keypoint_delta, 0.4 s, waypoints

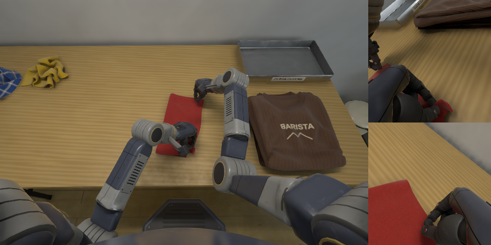R 59 642 484, -22 97 -11, -42 0 91, 0, tips 15 44 125, 16 59 126, 7 44 74, -10 40 66, -21 39 60. L 25 641 265, 18 97 -16, -67 1 -74, 0, tips 17 -39 123, 16 -54 125, 6 -45 63, -10 -43 56, -22 -41 51. Base. Head 0 60. Camera 1483, 0 87 50, 100 0 0

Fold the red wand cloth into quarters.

R504502495502501488492501526t500479499i499512499m500500500r500500500l500500500 L500500499500501502500501502t503465481i508537477m500500500r500501500l501502501 B500500500 E500500
